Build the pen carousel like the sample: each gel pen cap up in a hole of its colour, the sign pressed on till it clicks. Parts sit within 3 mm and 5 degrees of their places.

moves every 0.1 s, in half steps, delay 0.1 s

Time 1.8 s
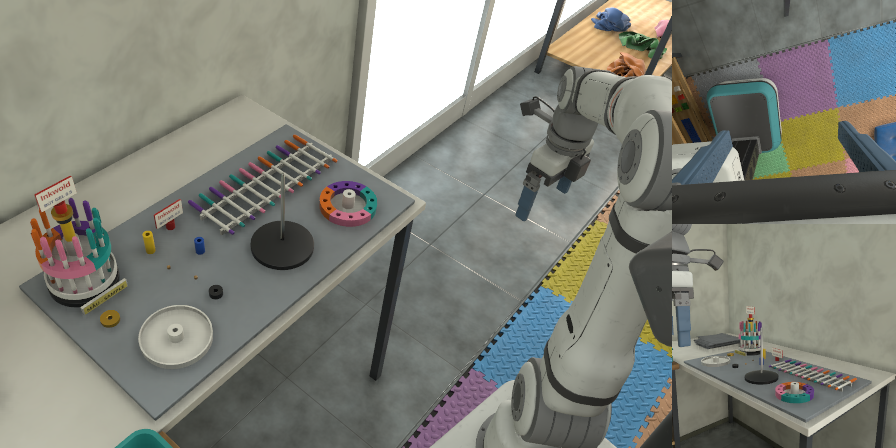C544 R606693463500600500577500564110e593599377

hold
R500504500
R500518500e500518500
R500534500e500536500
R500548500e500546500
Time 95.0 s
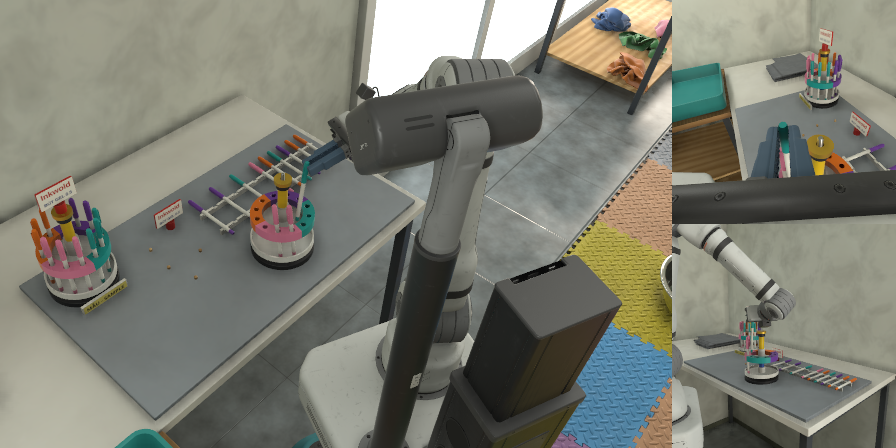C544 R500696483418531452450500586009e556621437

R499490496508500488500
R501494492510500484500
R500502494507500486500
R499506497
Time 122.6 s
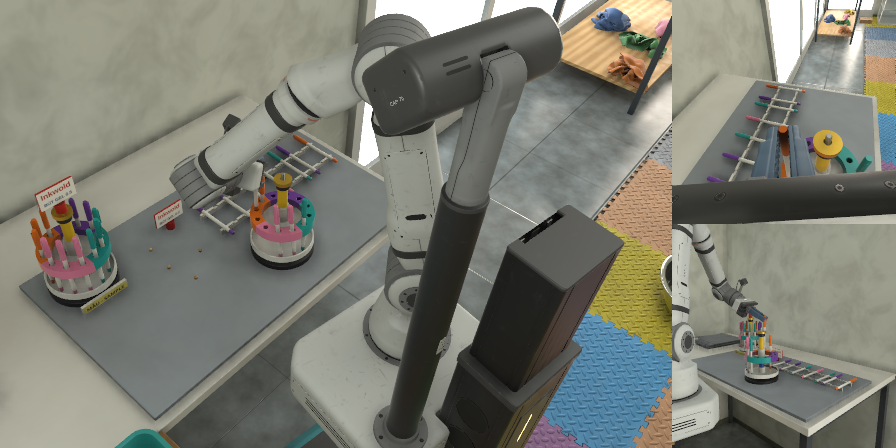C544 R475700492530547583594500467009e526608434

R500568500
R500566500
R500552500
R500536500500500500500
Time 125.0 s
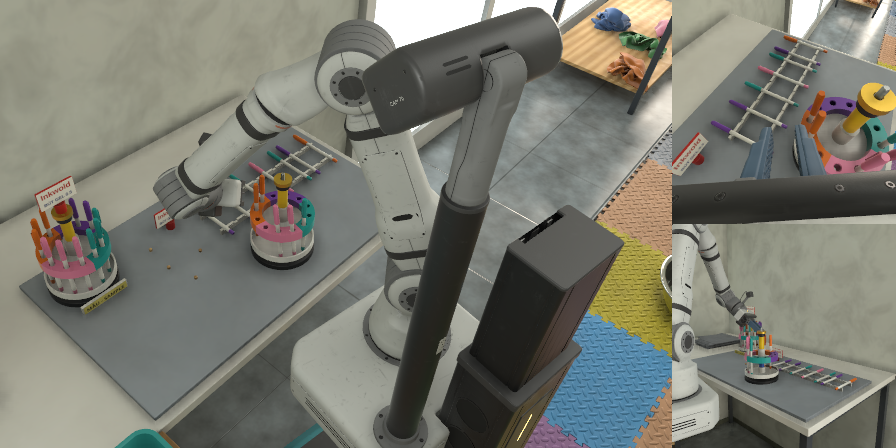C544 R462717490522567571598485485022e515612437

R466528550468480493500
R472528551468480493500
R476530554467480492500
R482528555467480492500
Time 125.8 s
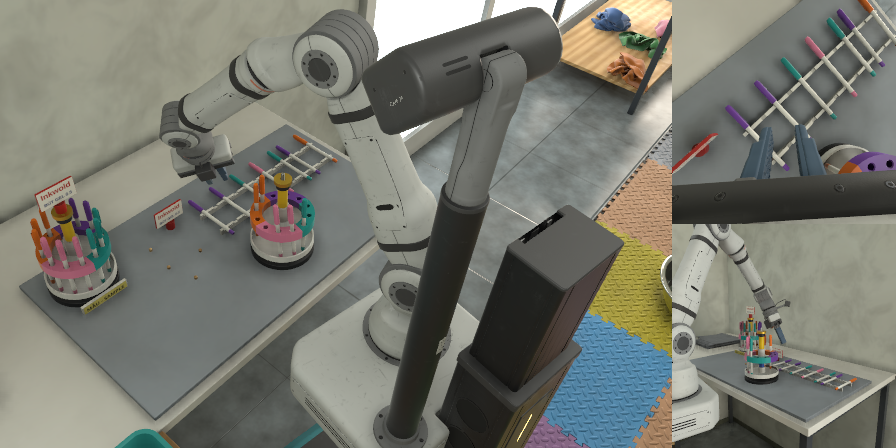C544 R453729513515591538594475521022e508617455

R501528556467480492500
R507528558468480490500
R512528557470480491500
R515526556468480493500
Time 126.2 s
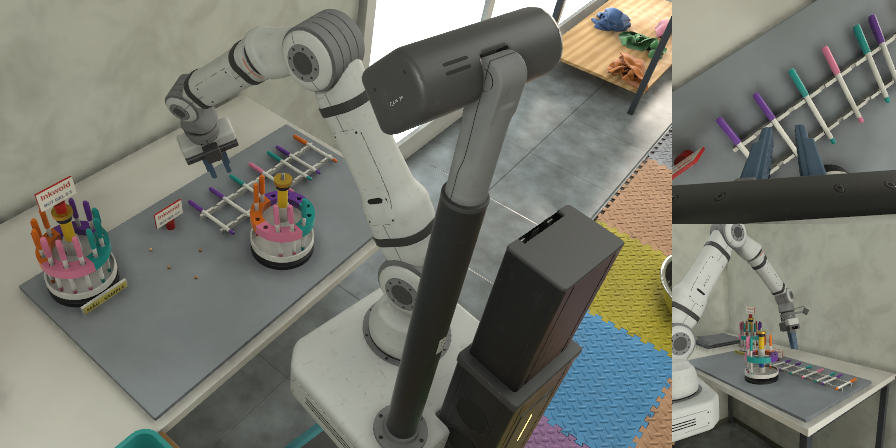C544 R454735525518597518589476540022e504624467

R518526556467480492500
R521526555467480492500
R525526553467480492500
R528522551468480490500
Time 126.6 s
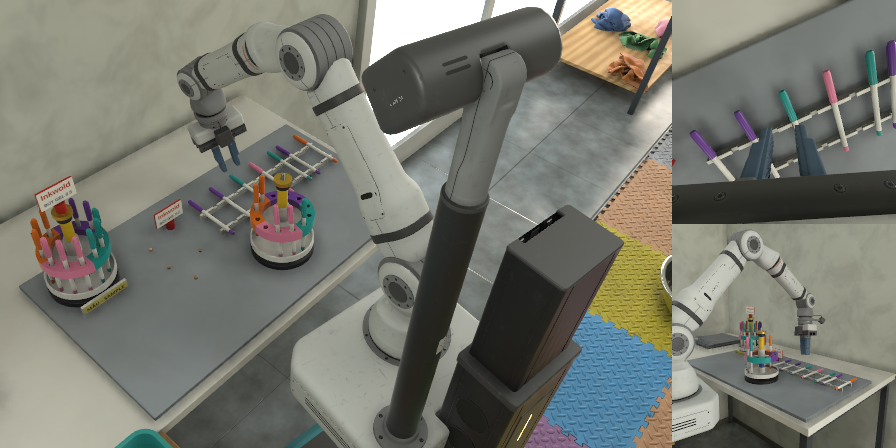C544 R459741537522597497581483557022e502634481

R530520549470480491500
R531520547468482493500
R533518544468482493500
R533516537471482493500
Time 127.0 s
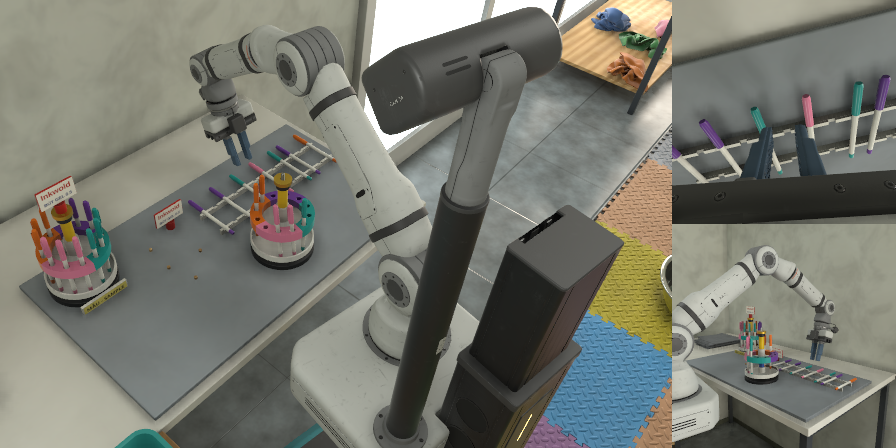C544 R465745547530593479571493570022e500647494

R527512528476486493500
R516506516485490494500
R507502507492494497500
hold
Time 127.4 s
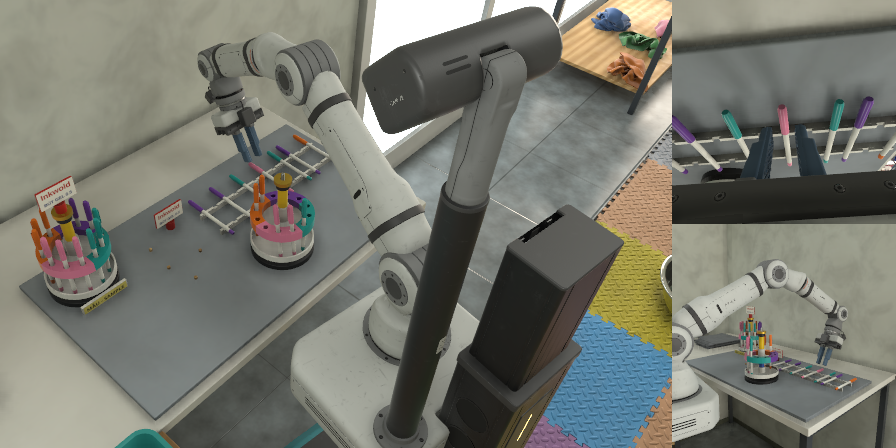C544 R469747551535589470565500576022e499655501

hold
hold
R498516499
R499532497
R501538498
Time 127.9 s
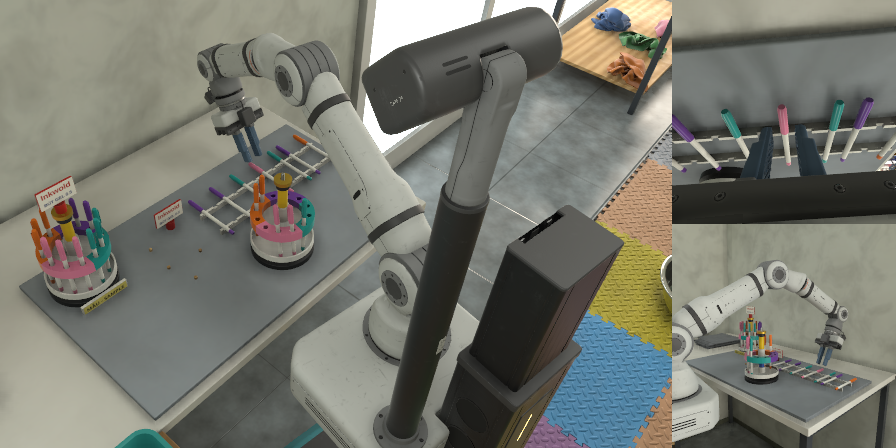C544 R469749551535589470565500576022e499656501

R500530500
R500518500
hold
hold
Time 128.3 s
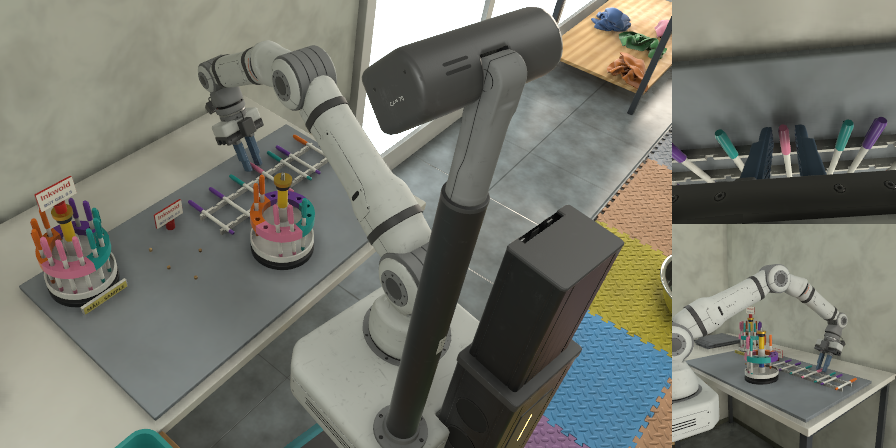C544 R469754551535589470565500576022e498658502

R500498500500500500485
hold
hold
hold
hold
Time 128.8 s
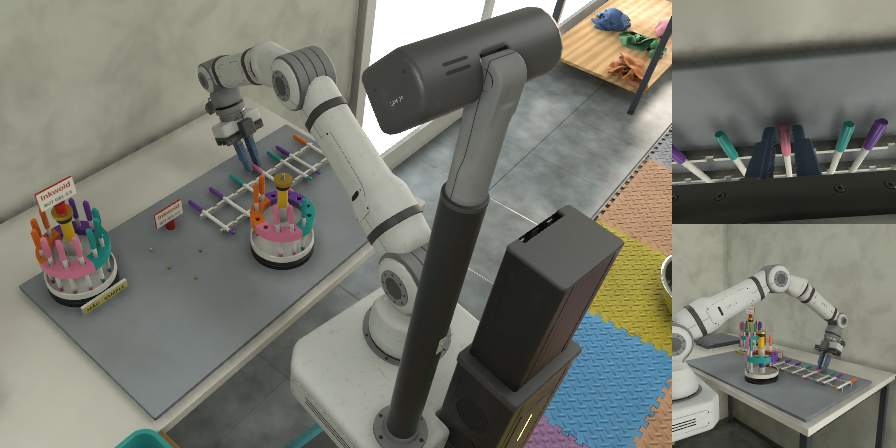C544 R469754551535589470565500576012e498659502

hold
hold
R501500498500500500497
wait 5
R498482499504506498500
R497464498511512495500
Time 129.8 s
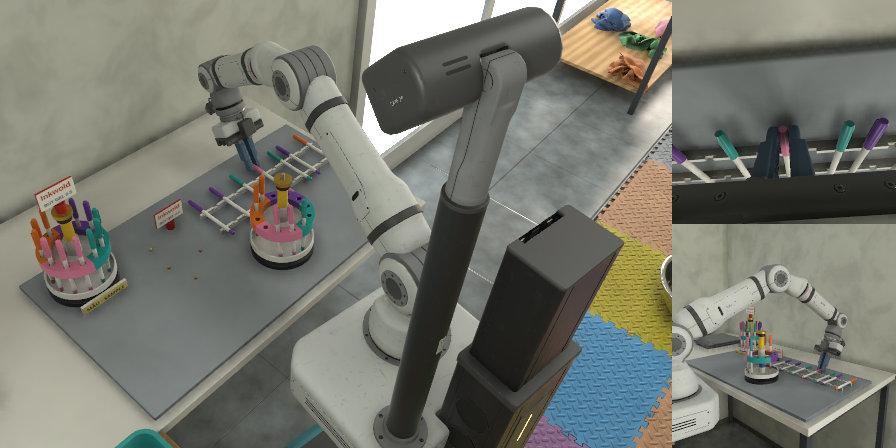C544 R469754550535589470565500576009e498658502

R491454489521518495500
R486456481526524494500
R482458473529526493500
R480460469530526491500
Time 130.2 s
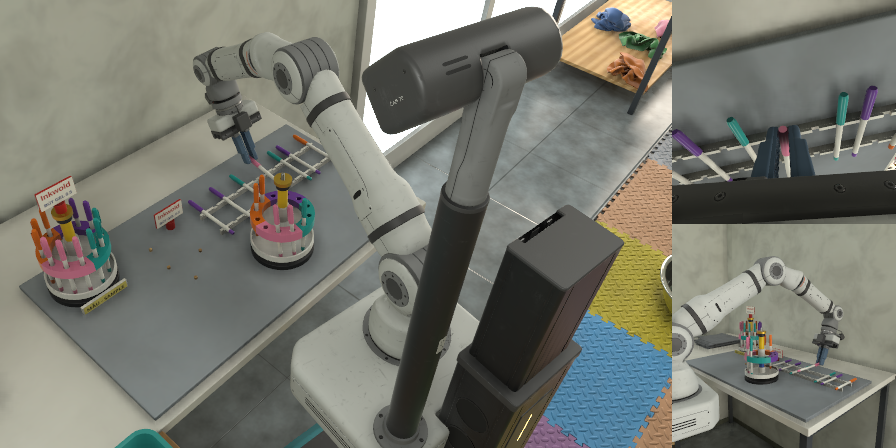C544 R467747548535591477574488566009e499651497

R482460466528526490500
R481460463527528492500
R484460463529528493500
R485460461530528491500
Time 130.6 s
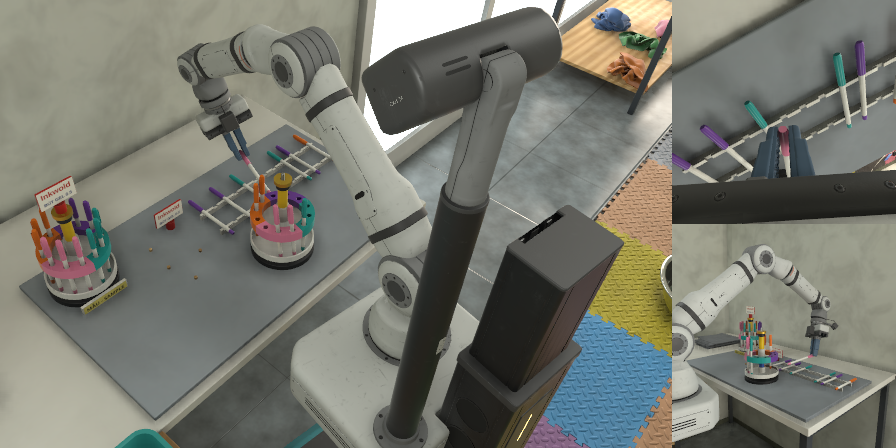C544 R463738542537592489584472547009e498641487

R486460459528528490500
R488460458527526492500
R490460457529526493500
R494458455529528493500
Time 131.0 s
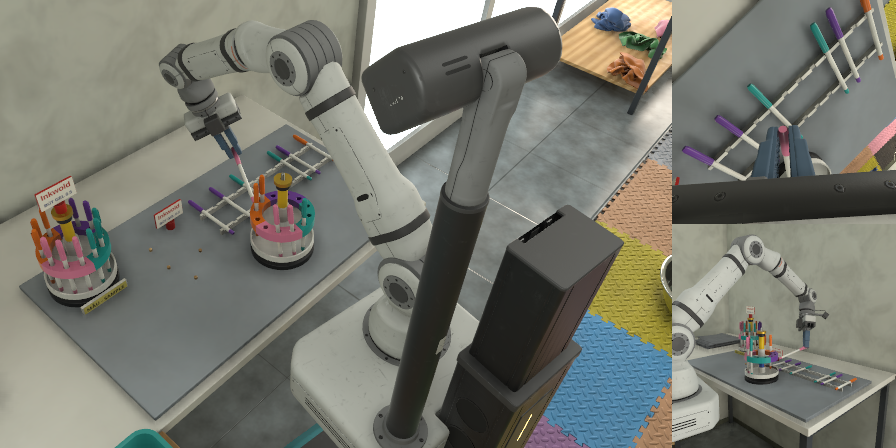C544 R460730533542591501589459522009e498634478

R497460454528528490500
R499460456528528490500
R500460454530526491500
R503460453529528493500
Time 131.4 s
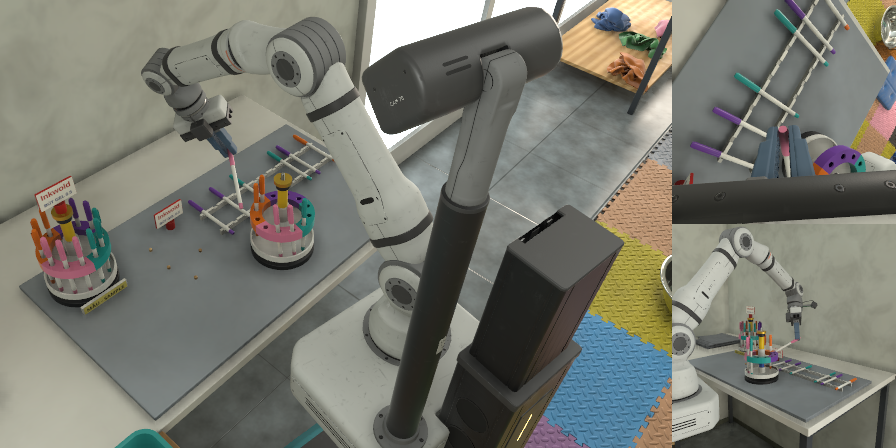C544 R459721523549587512587452492009e499627466

R505460453527528492500
R508460452527528492500
R511462452528526490500
R514462451530526491500
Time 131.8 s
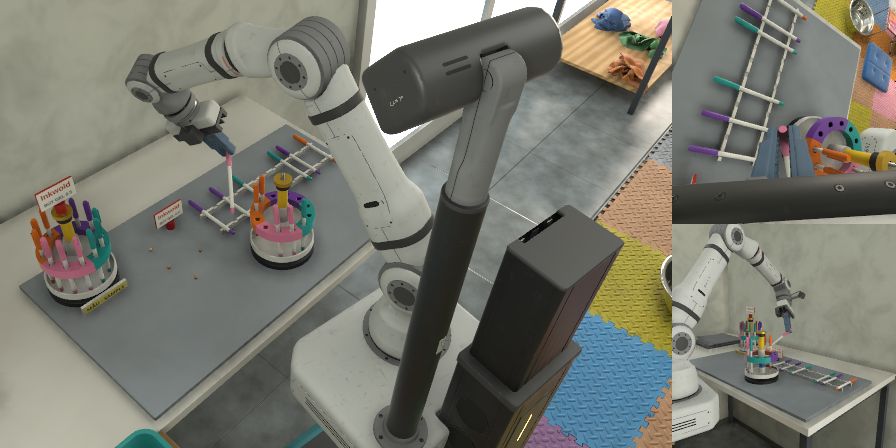C544 R460712513556581519581452465009e501623459

R515464452530528491500
R518462452529528493500
R521464451527528492500
R523464452528528490500
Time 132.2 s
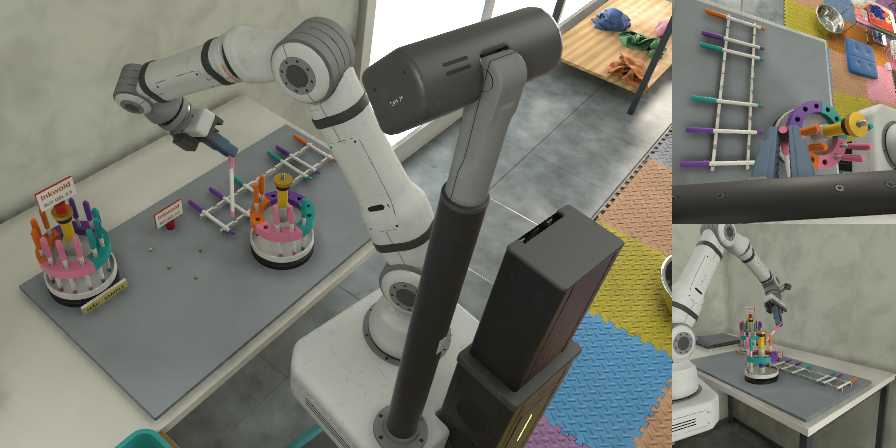C544 R463705504564573523570457443009e502621454

R524466454528528490500
R527468453528528490500
R531470454529526493500
R533472455529526493500
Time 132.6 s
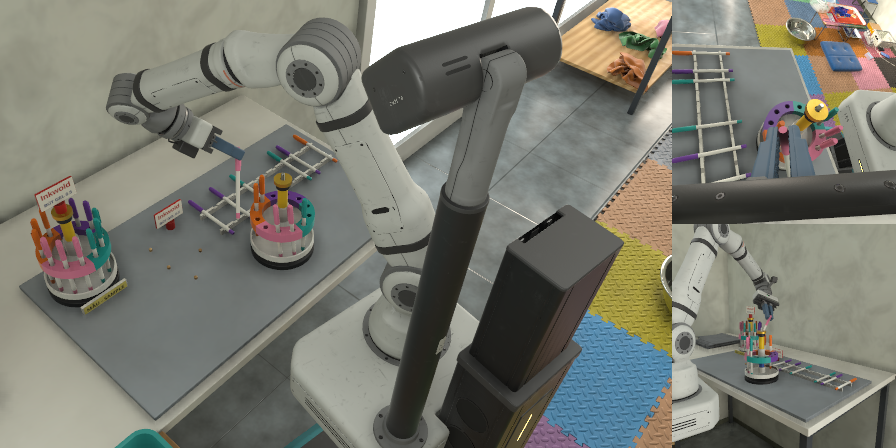C544 R469697493574563524552469421009e505618448

R535474456528528490500
R535478459528528490500
R536484461528528490500
R536490464527528492500
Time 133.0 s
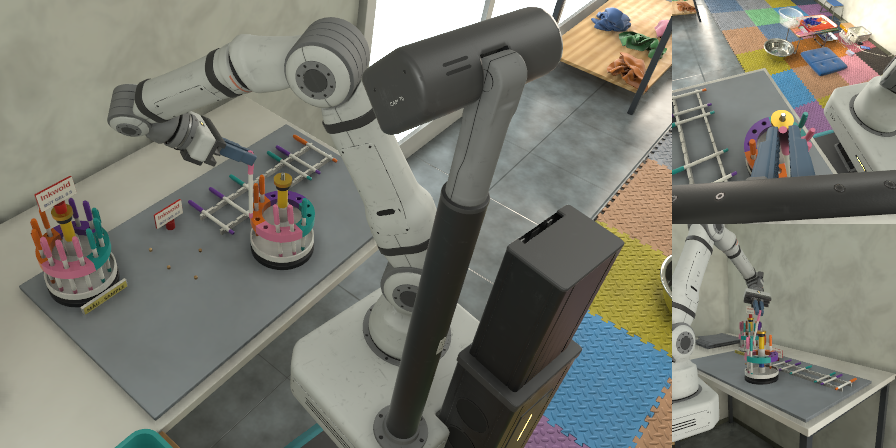C544 R476693485581555522537483409009e507616446

R528506473524524492500
R518518483521518495500
R508522491512512496500
R502518497
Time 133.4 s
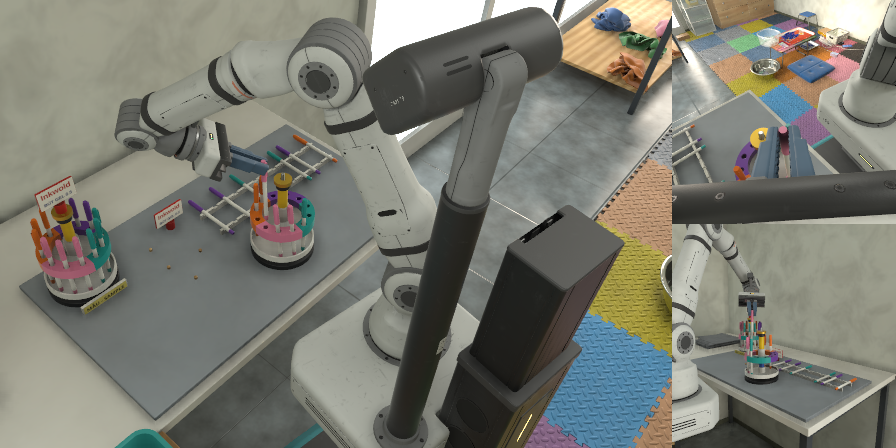C544 R482694479586547517520499402009e507616445

hold
R500504500
hold
hold
R497498501499500504500
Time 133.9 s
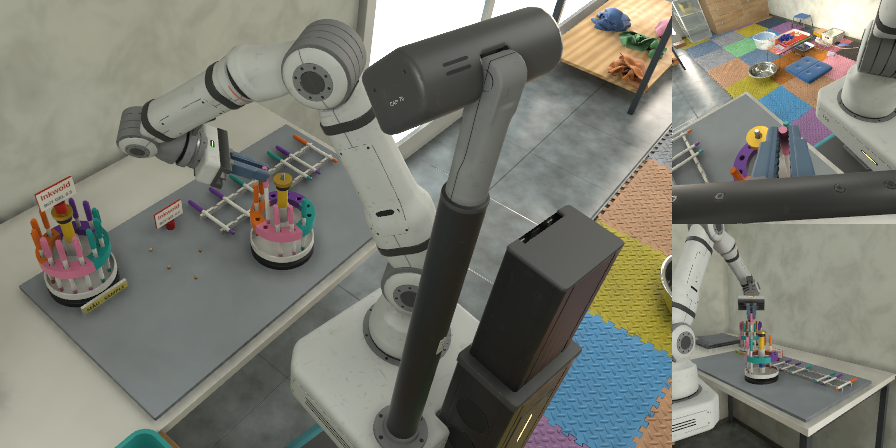C544 R482696479587547516518500402009e505617445

R496500499498498506500
R496510499
R498520499
R500520500
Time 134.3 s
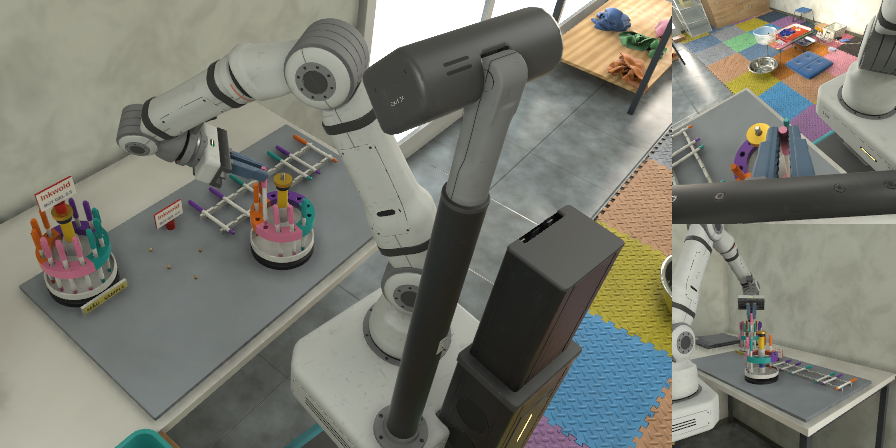C544 R481697479586549516519500402009e506617445

R500512500
R500504500
hold
hold
